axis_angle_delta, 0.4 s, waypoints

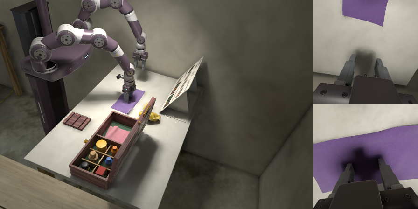R 457 75 17, 1 0 -100, -3 -100 0, 58. L 436 291 133, 1 0 -100, -100 0 -1, 44. Base. Camera 972 -1059 1060, -20 73 -66, 93 35 11

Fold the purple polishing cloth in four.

right position: 0.0 0.0 -0.5
left position: 0.0 0.0 0.0; rotation: 0.52 -0.39 -0.76 0.2
base: 0.0 0.0 0.0
